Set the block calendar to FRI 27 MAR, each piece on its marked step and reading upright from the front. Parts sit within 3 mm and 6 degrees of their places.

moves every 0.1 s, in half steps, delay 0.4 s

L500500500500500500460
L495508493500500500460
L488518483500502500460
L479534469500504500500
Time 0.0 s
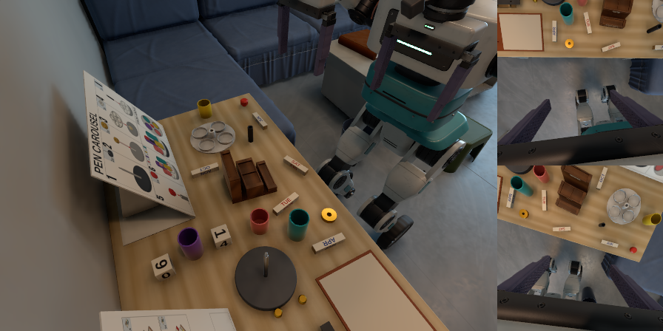C549 R531591417500600500444500583128e531536491 L580592372500600500444500583128e640538329

L466550456500506500460
L457562446500506500460
L453570438500508500462
L451572433499508502500e483536486
L451572433499508502500e482534490
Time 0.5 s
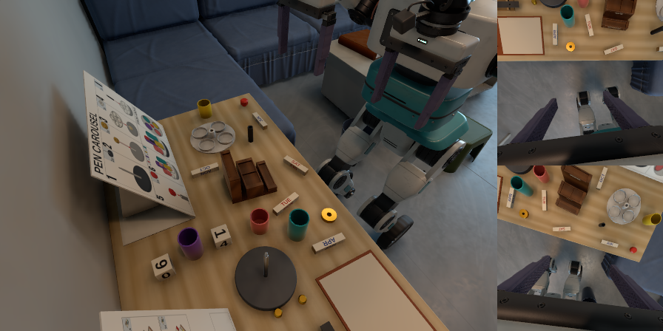C549 R531591417500600500444500583128e531536491 L577597367500600500446500584088e639541328

L450572435499508502500e476538491
L450574435499508502500e472542493
L450574435499508502500e471540497
L450574435499508502500e469542500
L448572434499508502500e465540505
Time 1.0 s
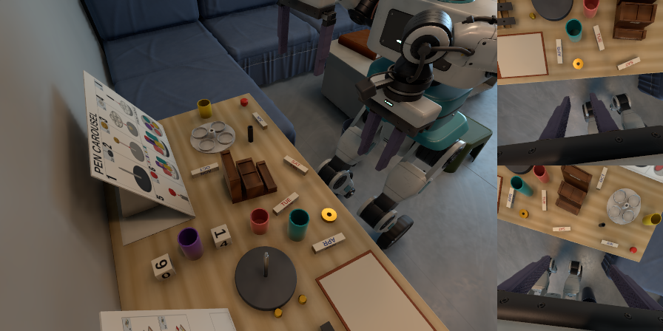C549 R531591417500600500444500583128e531536491 L563617350501600500452500588042e634551323

L448572434499508502500
L455572444499506502500
L468570460499504502500
L481556476
L491538490500502503500
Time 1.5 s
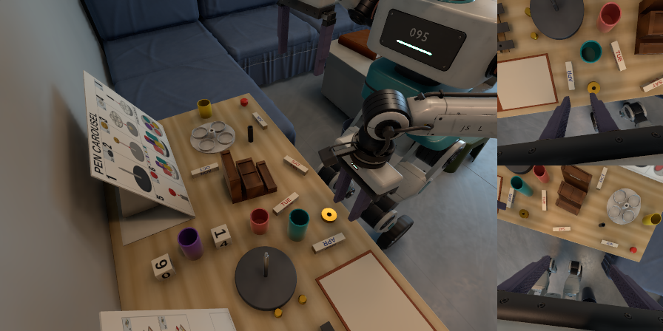C549 R531591417500600500444500583128e531536491 L550637331501600500459500591042e625563323

L497520497
L499508502499500502500
hold
hold
L500500500
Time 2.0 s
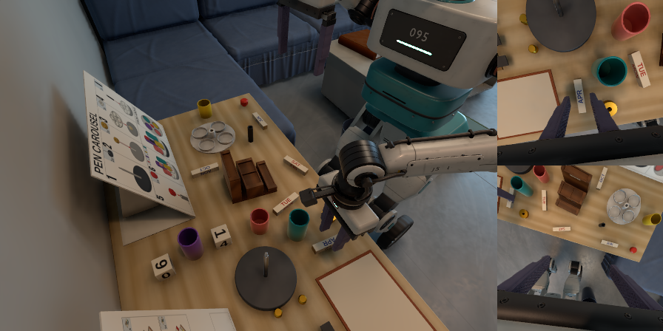C549 R531591417500600500444500583128e531536491 L544653324501600501462499593042e618574325

L500512500
L500524500
L502528501
L502524501
L500514500
hold
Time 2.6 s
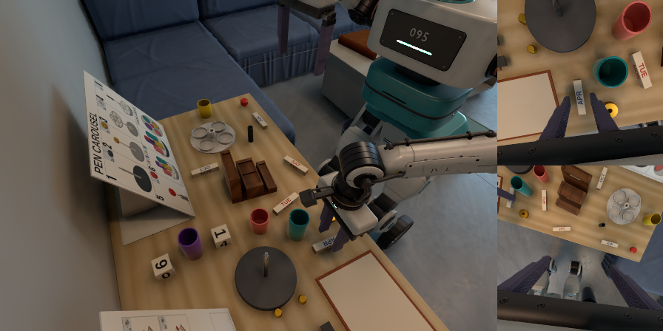C549 R531591417500600500444500583128e531536491 L544654324500600500462500593042e618575325

hold
L500500500500500500468
hold
hold
L500502500
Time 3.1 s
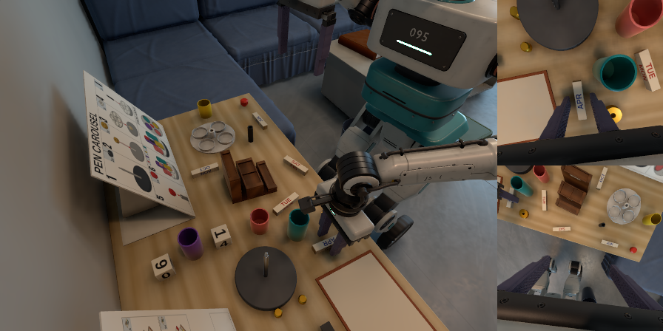C549 R531591417500600500444500583128e531536491 L544659324500600500462500593042e617577325

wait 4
L500500500500500500492
hold
hold
R501514493500510500460 L501480498e502480501
R500530484500522500460 L504458501500502500500e506470499
R499548476500534500460 L519436511500510500500
R500566466500546500500 L542426522500520500500
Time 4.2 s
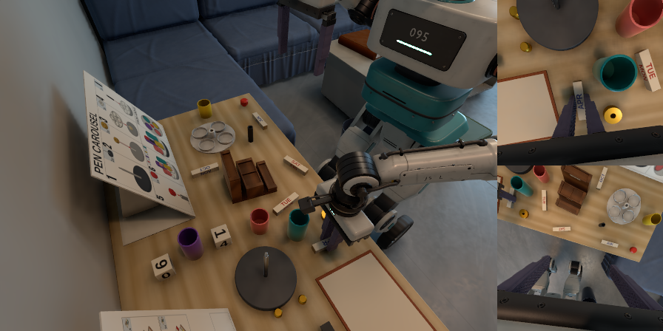C549 R531591417500600500444500583128e531536491 L544659324500600500462500593017e617577325

R500578459500556500460 L567428535500532500500
R501584454500562500460e497508456 L585440545501540498500
R501588454499564502460e500508453 L585450545503542497500
R501588454499564502460e500514450 L575456541503538497500
R500588453497564500460e499520448 L555470530500528497500
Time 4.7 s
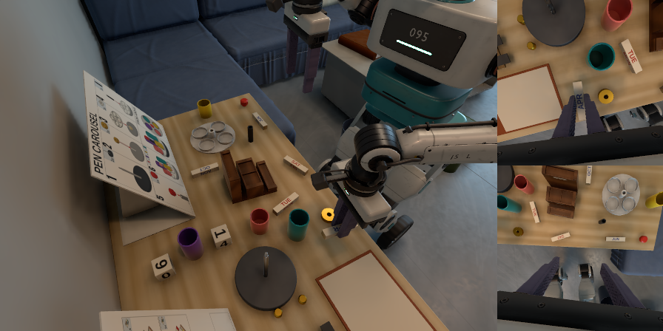C549 R531603410500600501472499596088e530538486 L550644327499600499473500596017e623569322

R500586453497564500479e500524443 L534482518500518497500
R499586455499564502500e503526440 L515492510
R500586456500560500500e505530441 L505496504
R501582464497548500500e502532450
R499574476497534500500e501530464
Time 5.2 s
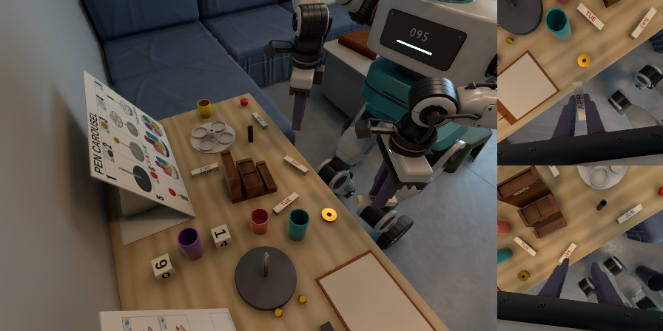C549 R531628397500600500533500594048e529542472 L569633337500600499505501600017e641563317

R499554489499518502500
R500534497
R501514498
hold
hold
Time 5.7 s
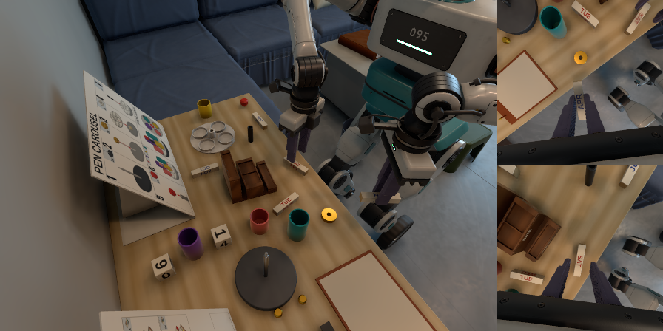C549 R531650388500600501571499571042e530550457 L571632338501600500507500600017e642562317

hold
R500512500
R500526500
R500530500
R500524500
R503512500498500499500
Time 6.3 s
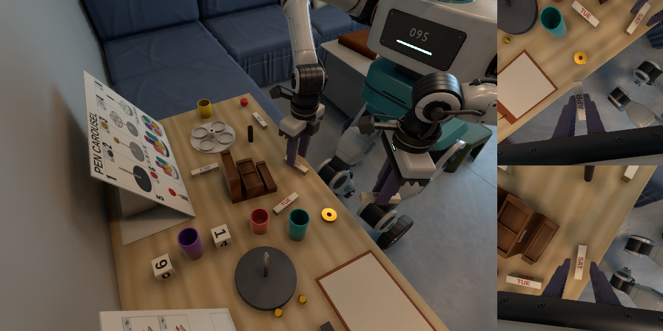C549 R531653388499600500571500570042e530552455 L571632338501600500507500600017e642562317

R502504501
R500500500
R500500500500500500468
hold
R500502500
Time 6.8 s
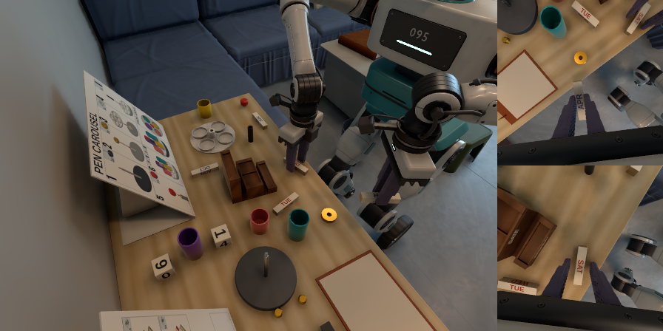C549 R531659388500600500571500570042e529555454 L571632338501600500507500600017e642563317

hold
hold
hold
hold
hold
R500480500500500500492
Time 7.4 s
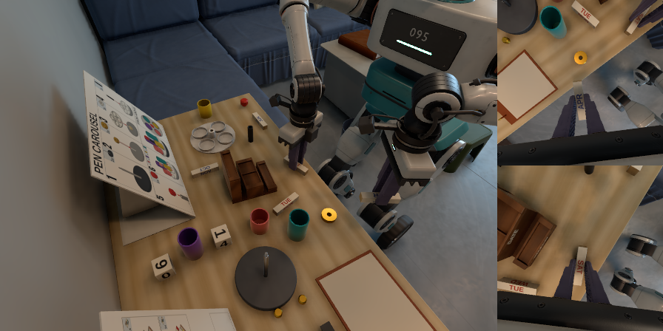C549 R531659388500600500571500570017e529556454 L571632338501600500507500600017e642563317

R502458501500496500500
R513440500500478500500
R526432503502456501500
R540440505502434501500
R550456505503420500500e506482508
R553464505501414498500e506486505
R554464504500412500500
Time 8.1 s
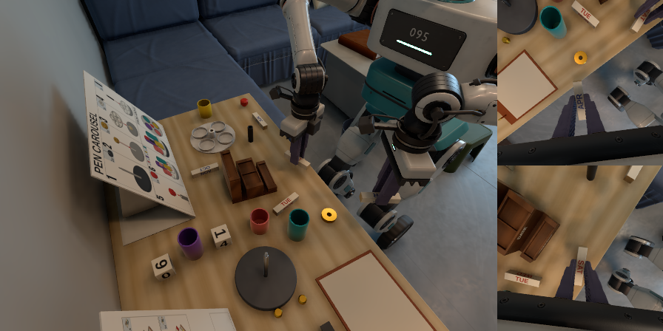C549 R532651388500600499566501575017e530552456 L571632338501600500507500600017e642563317

R553462505500412500500 L500500500
R553464505500412500500
R554464504500410500500e504494498
R553464505502412501500e507492495
R550466505502420501500e505496494
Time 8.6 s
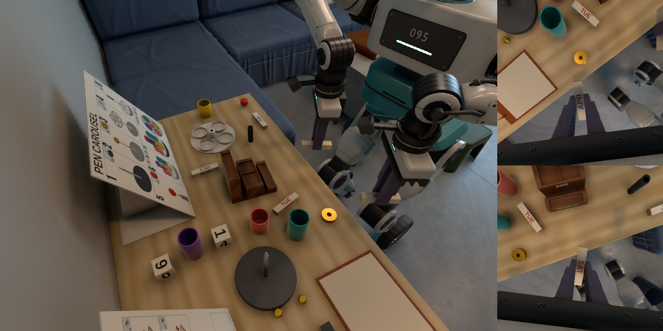C549 R546638389499600500497500600017e531547459 L571632338501600500507500600017e642563317

R543472505500430500500e504500493
R530480501500448500500e501500496
R520488501500468500500e503500497
R510496500500486500500e501500498
hold
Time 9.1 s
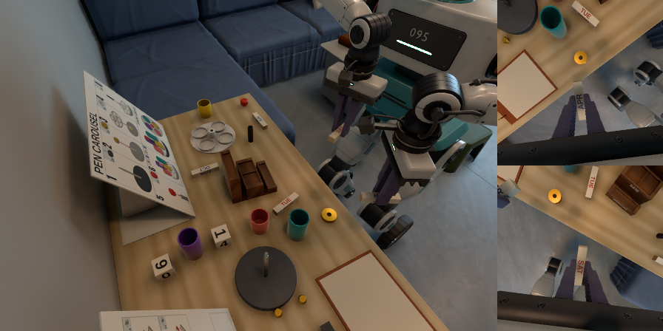C549 R560628391499600499424500565017e532545459 L571632338501600500507500600017e642563317

hold
hold
hold
B506500497
B517500491
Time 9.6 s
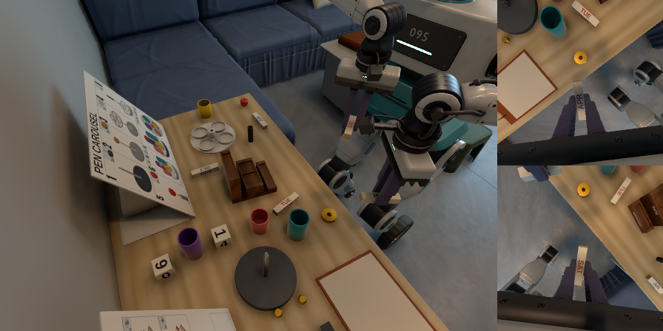C549 R565625391499600499409500542017e532545458 L571632338500600500507500600017e642563317

B530500484
B541499478
R497500500500500497500 B550499473
L497500500 B556498469
B561498467
B563498466
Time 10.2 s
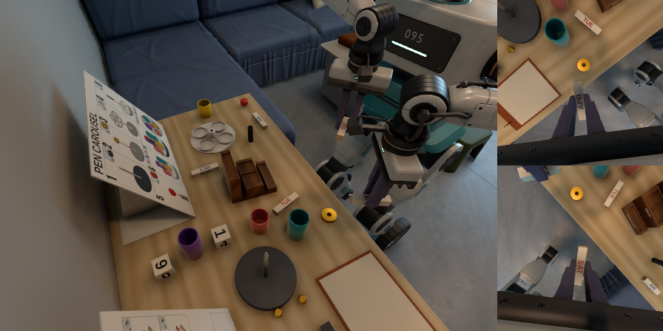C549 R558625389498600498411499545017e527545457 L562632336500600500510500600017e633563312

B562498467
B559498468
B553498471
B546499475
B537499480
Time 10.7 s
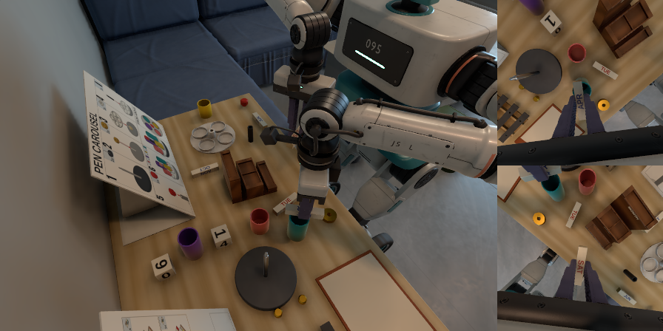C549 R524625383499600498416501555017e502545455 L522632330501600500521500598017e590562298

B526500485
B514500492
R503498499 L504498500
hold
hold
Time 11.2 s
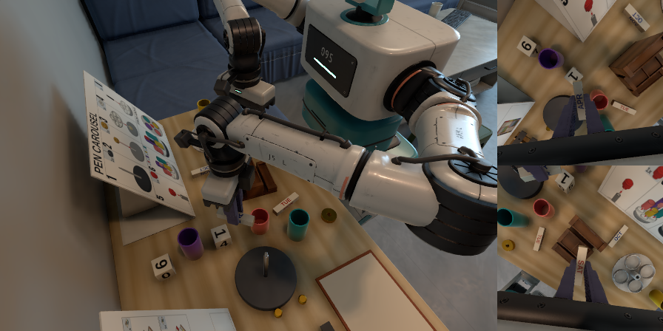C549 R494625380500600498423501563017e479545454 L486632328501600500532500595017e550562289

hold
hold
hold
R510506498500486500500
R520516496500468500500
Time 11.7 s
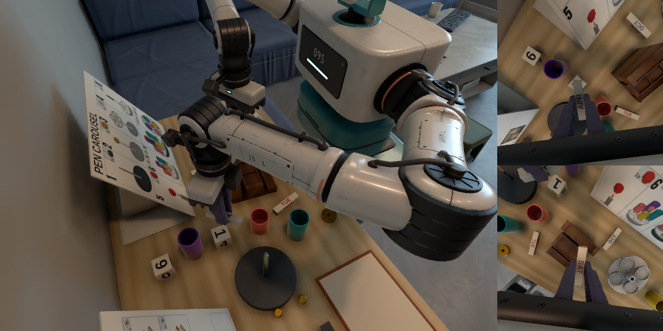C549 R491625380499600498424500564017e477545454 L483632328500600500533500594017e546563289

R531528494500448500500
R543536493500430500500
R551542490499420502500e495526472
R552546488497418501500e496526470
R546552490498426499500
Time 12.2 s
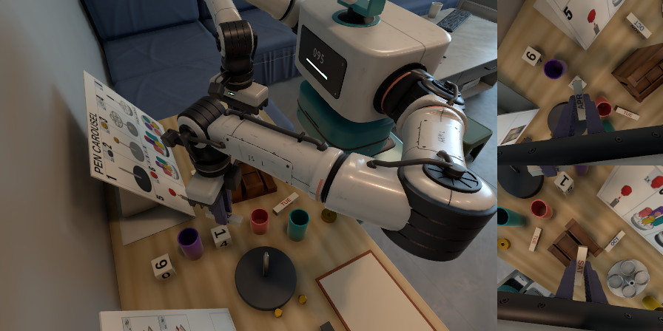C549 R493626380499600498417500555017e476547453 L482632328500600500533500594017e546563288

R536554492500440500500
R521548497500464500500
R507536499
R500518500
R500506500500500500500
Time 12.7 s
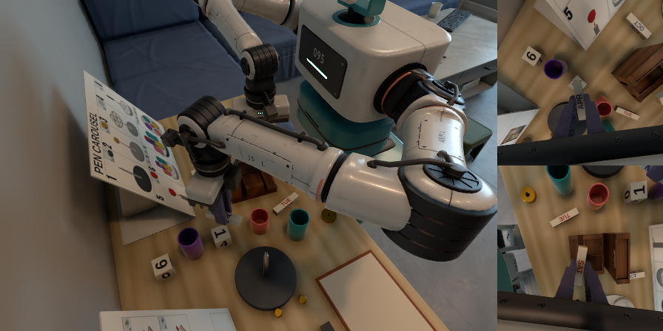C549 R505638377500600497401500487017e474555446 L482632328500600500533500594017e546562288

R500500500
hold
R500500500
R500510500
R500522500
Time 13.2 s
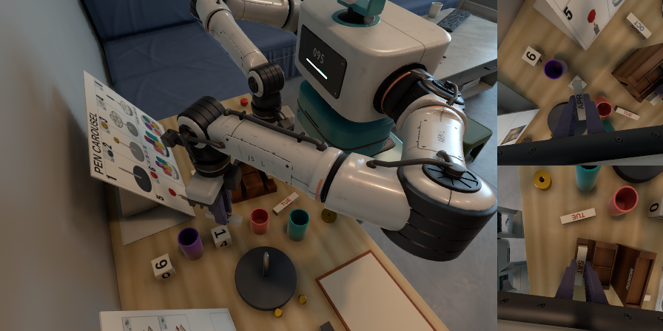C549 R508647377501600497404500471017e473560443 L482632328500600500533500594017e546562288

R500526500
R500526500
R500520500
R500510500
R500504500
R499504502
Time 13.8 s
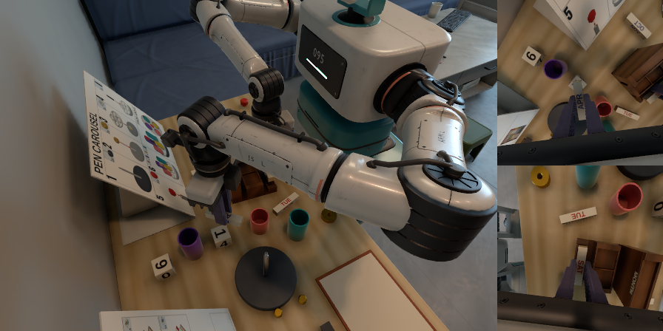C549 R508650377501600497404500471017e473562442 L482632328500600500533500594017e546562288

R497506501502500501500
R500506500
R501506498504500502500
R501506498504500502500
hold
